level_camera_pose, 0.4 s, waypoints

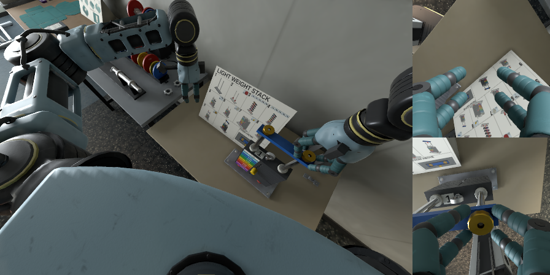R 271 345 116, 0 100 0, 64 0 -77, 25, tips 19 -20 131, 19 21 131, -19 21 131, -19 -20 131. L -54 386 372, -1 100 0, -7 0 100, 37, tips 19 27 131, 19 -26 131, -19 -27 131, -19 26 131. Base. Camera 714, 0 90 44, 100 0 0
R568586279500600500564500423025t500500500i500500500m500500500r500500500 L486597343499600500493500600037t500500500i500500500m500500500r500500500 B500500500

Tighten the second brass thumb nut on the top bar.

R568586279500600500557500418010t500508500i500493500m500493500r500507500
